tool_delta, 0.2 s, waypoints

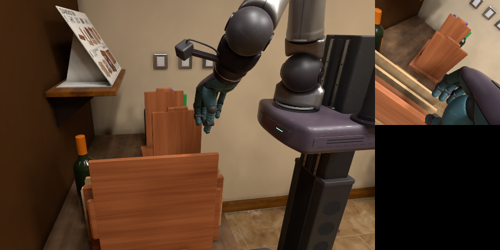R 43 205 533, -7 100 -1, -26 -1 97, 31, tips 15 24 124, 21 70 125, 4 70 125, -12 71 121, -28 72 109. Base. Camera 631, 1 37 93, 100 -2 0

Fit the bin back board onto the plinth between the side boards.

R498499519500500500499t500500500i500500500m500500500r500501500l500500500 B500500500
